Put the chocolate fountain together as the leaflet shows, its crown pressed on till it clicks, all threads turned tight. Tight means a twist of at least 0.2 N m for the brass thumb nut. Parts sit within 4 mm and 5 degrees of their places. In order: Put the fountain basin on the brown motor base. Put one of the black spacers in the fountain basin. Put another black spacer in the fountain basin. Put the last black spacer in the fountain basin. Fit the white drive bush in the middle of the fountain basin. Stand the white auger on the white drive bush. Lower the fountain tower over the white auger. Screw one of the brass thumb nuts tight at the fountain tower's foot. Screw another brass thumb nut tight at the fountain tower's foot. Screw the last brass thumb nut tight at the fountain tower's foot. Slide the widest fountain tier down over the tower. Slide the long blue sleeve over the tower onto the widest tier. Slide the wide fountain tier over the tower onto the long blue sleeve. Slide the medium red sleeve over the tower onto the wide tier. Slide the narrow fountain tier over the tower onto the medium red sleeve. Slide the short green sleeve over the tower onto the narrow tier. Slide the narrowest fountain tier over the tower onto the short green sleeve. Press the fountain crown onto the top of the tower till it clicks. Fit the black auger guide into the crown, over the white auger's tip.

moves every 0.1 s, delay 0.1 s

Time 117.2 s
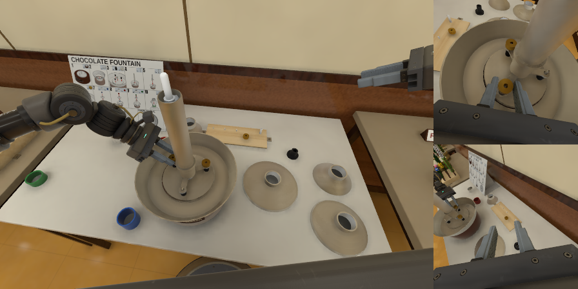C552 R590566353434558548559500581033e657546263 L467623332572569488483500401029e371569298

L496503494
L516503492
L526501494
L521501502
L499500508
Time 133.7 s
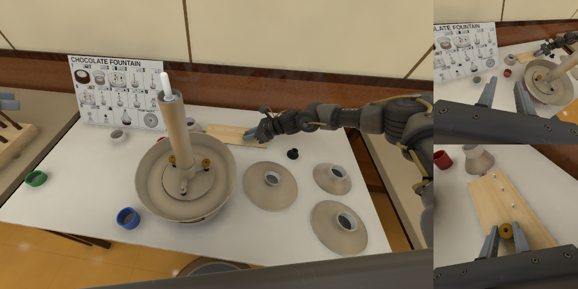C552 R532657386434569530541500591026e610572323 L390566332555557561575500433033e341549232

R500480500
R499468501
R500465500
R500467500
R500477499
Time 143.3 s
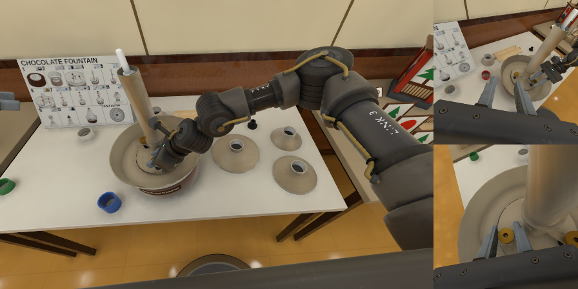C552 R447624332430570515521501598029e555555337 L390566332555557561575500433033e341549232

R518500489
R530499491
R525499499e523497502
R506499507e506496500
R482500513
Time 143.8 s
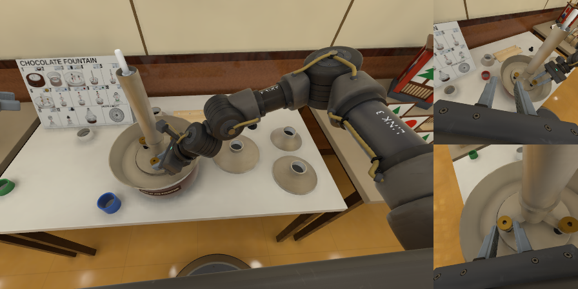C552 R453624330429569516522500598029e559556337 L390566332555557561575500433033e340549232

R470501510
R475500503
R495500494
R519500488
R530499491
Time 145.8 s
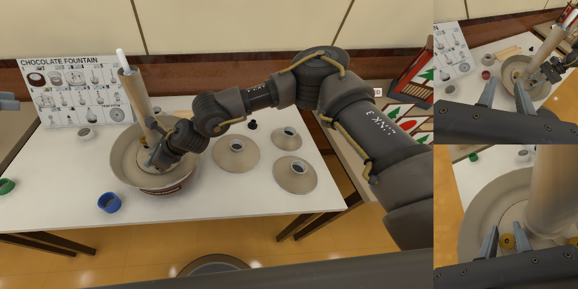C552 R446624331430570515521500598029e553555336 L390566332555557561575500433033e341549232

R530499491
R525499499
R506499507
R482500513
R470501510
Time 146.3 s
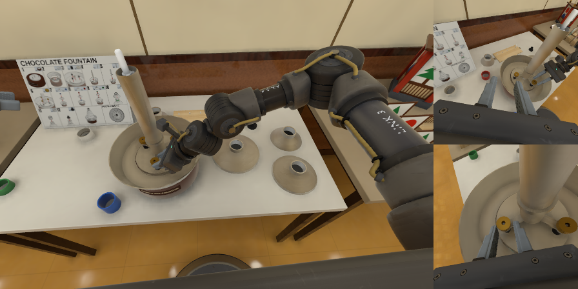C552 R451624331429569515521501598030e558555337 L390565332555557561575500433033e340549232

R476502502
R494501494
R518500488e512495502
R530499489e523494502
R523499490e519498502
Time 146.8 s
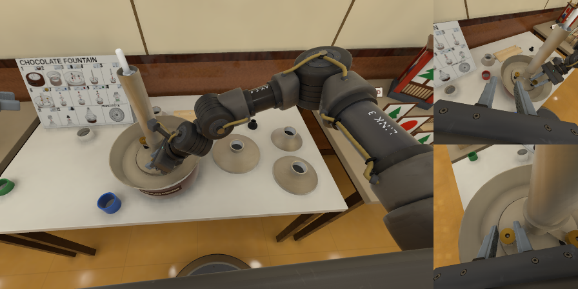C552 R451624329430569516522500598030e557554336 L390566332555557561575500433033e341549231

hold
R500500496
hold
hold
R500501503
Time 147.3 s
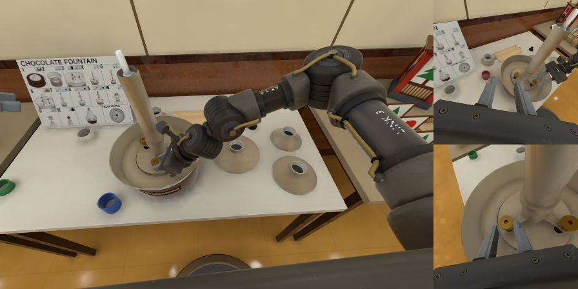C552 R454625328430569517523500597029e559555337 L390567332555557561575500433033e341549231

R500501509
R488501513
R473500512
R472501506
R483500498
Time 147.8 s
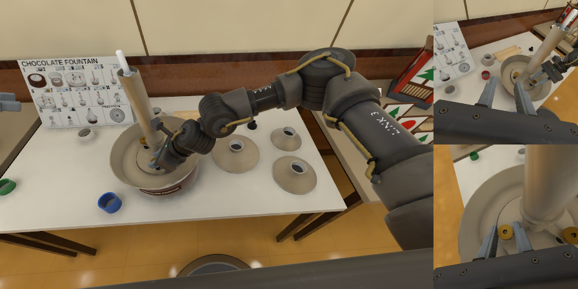C552 R447625332429569514521501598030e556556337 L390566332555557561575500433033e340549232

R507500491
R527499488
R530499494
R518499503
R494500510e495495500
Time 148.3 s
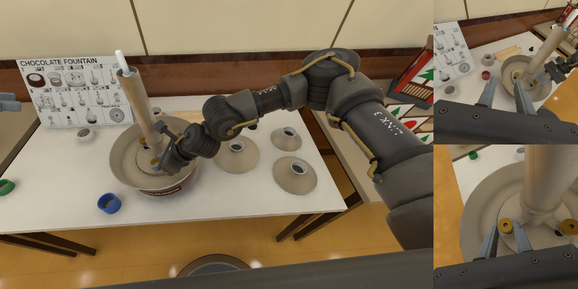C552 R453625329430569516522500598029e558556337 L390566332555557561575500433033e340549231

R473501512e476498498
R471501507
R482500498
R507500491
R526499488
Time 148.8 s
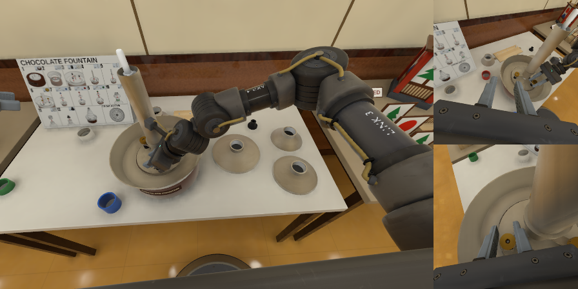C552 R446624330430569515522500598029e553555336 L390566332555557561575500433033e341549231

R526500492500497500500
R510499499500494500500
R497500503500489500500
R493500503500486500500
R495500502500488500500
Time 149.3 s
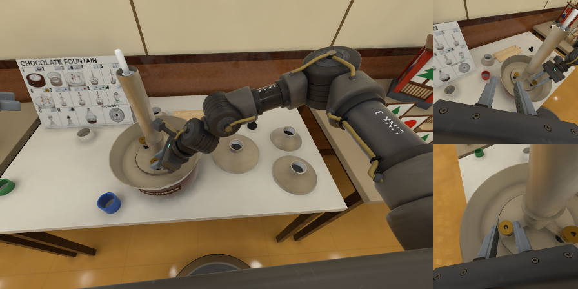C552 R451624330428569507510500600029e559556337 L390566332555557561575500433033e341549232

hold
hold
hold
hold
R500500500500500500471
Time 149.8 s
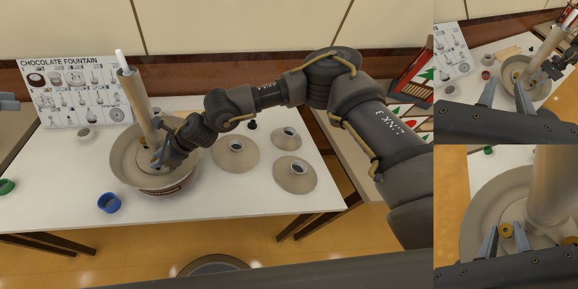C552 R450624330428569503504500600029e559555337 L390566332555557561575500433033e341549232

hold
hold
hold
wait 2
R501500501500505500500
R501500501500510500500
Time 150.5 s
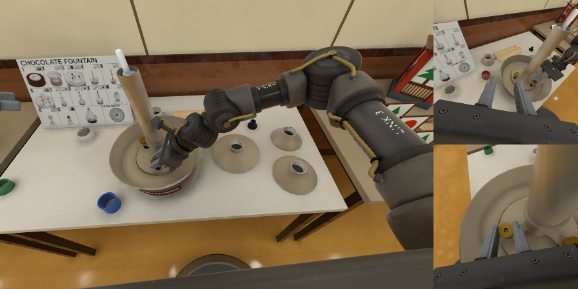C552 R450624330428569503504500600026e559555337 L390566332555557561575500433033e341549232

R501500501500513500500
R500500501500514500500
R500500501500513500500
R500500501500513500500e489497499
R500500501500511500500
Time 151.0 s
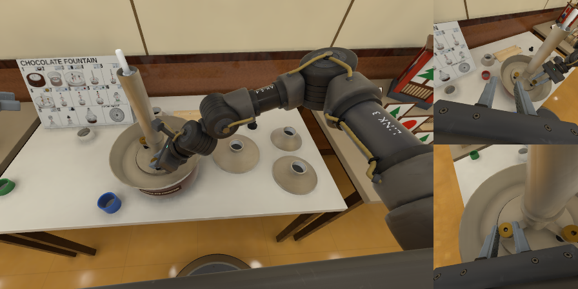C552 R450624330430569516522500598025e557556337 L390566332555557561575500433033e341549232

R500500500500497500500
hold
hold
hold
hold
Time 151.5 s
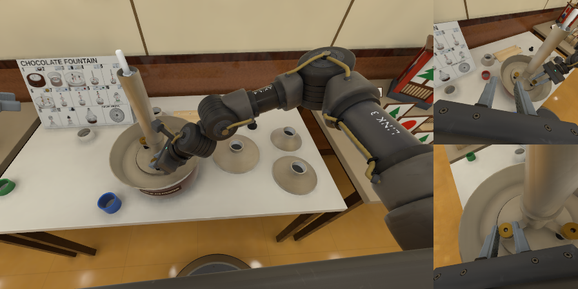C552 R450625330430569518524500597025e556556337 L390566332555557561575500433033e341549232

R501500500500499500510
R501500500500499500508
hold
hold
hold
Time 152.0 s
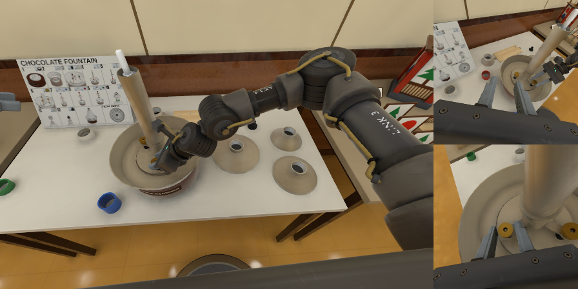C552 R451625330430569517524500597033e556556337 L390566332555557561575500433033e341549231

R500499499
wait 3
R507489499
R515477498
R529466500
R541465504500499501500
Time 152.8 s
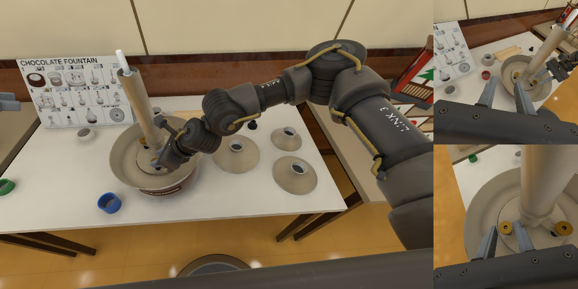C552 R454619330430569517523500597033e559552337 L390566332555557561575500433033e341549231

R554474514500499502500
R562488522500499502500
R566500528500500503500
R566506529501499503500e577512479
R565511531501499503500e569514476
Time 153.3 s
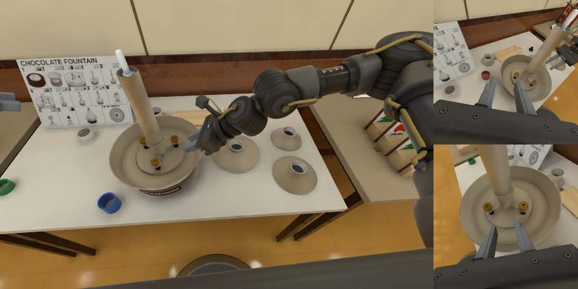C552 R485611340427566517522500597033e596549332 L390566332555557561575500433033e340549231

R562514531501499503500e561515474
R560520533500500503500e553518472
R558524533500499503500e543518474 Le500503502
R556530534500499503500e536518475
R552533533501499503500
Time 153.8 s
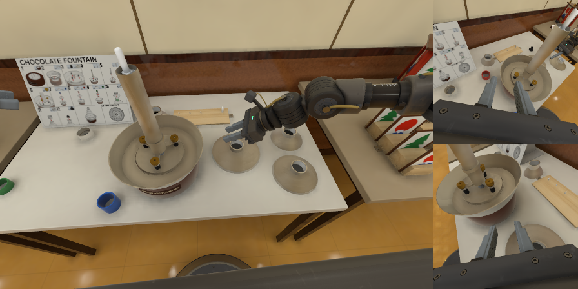C552 R511619354424563516521500598033e617554321 L390565332555557561575500433033e341549232

R542540529501500502500
R528541525501500502500
R511537517
R498528509
R495515503
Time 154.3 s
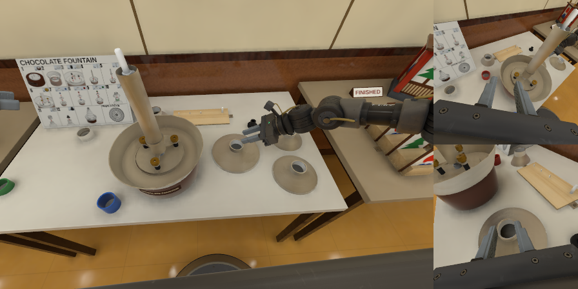C552 R525637366422560516520500598033e623565316 L390565332555557561575500433033e340549232

R497506500
hold
hold
hold
R500499500500500500540
hold
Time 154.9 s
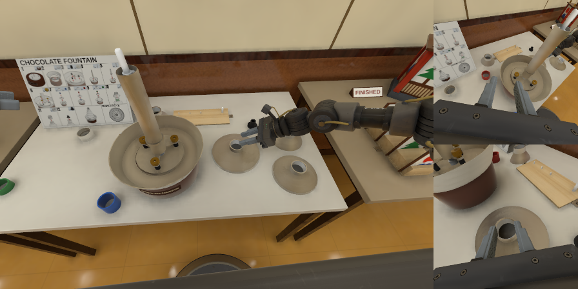C552 R524640366422560517520500598033e621568317 L390565332555557561575500433033e340549232

hold
R500500500
hold
hold
hold
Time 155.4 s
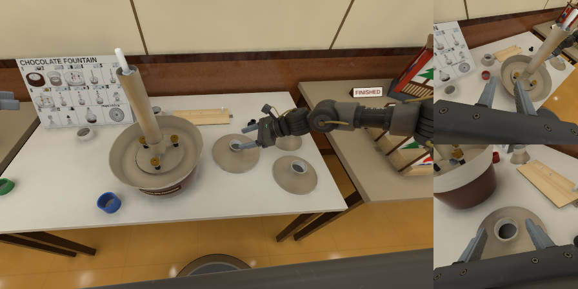C552 R524640366422560517520500598073e621567317 L390565332555557561575500433033e341549232

hold
R496508499
R492516499499501500500
R489522499
R490521501500501500500
R492518501
R494514501
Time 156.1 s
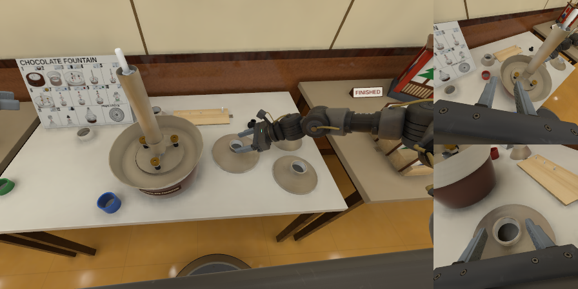C552 R521647366422560517521501598073e617572319 L390566332555557561575500433033e341549232

R496508501
hold
hold
hold
R500499500500500500460
R500499500500500500460
